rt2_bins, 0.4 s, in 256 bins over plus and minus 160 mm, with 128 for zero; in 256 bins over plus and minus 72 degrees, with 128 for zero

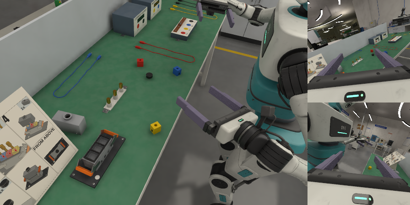R 341 -147 308, -33 94 -7, 93 33 14, 128. L 301 314 280, 84 -55 -7, -55 -82 -17, 128. Base. Camera 256 830 753, 23 -66 -71, -93 -38 4

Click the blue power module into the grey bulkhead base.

0 128 128 128 128 128 128 0 128 128 128 128 128 128 0 126 128 126
